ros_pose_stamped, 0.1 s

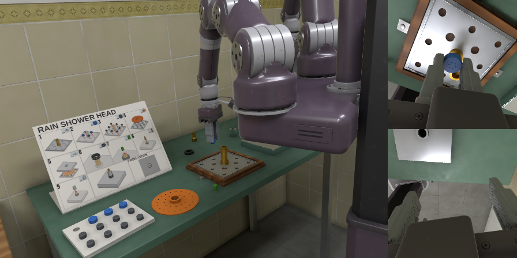R 263 -491 316, 1 0 -100, 0 -100 0, 94. L 419 -115 123, 0 0 -100, 7 -100 0, 24. Base. Camera -211 756 510, 61 -73 -31, -79 -61 -10
right_pose: {position: {x: 0.2630, y: -0.4909, z: 0.3157}, orientation: {x: -1.000, y: 0.000, z: -0.003, w: 0.001}}
right_gripper: {position: 0.0940}
left_pose: {position: {x: 0.4186, y: -0.1146, z: 0.1232}, orientation: {x: 0.999, y: 0.034, z: -0.001, w: 0.000}}
left_gripper: {position: 0.0242}
base: {forward: 0.0000, left: 0.0000, turn_left: 0.000}

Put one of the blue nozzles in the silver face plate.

right_pose: {position: {x: 0.2632, y: -0.4912, z: 0.3155}, orientation: {x: -1.000, y: 0.000, z: -0.002, w: 0.001}}
left_pose: {position: {x: 0.4181, y: -0.1109, z: 0.0922}, orientation: {x: 0.999, y: 0.034, z: -0.002, w: 0.000}}
left_gripper: {position: 0.0000}
base: {forward: -0.0001, left: 0.0001, turn_left: 0.000}
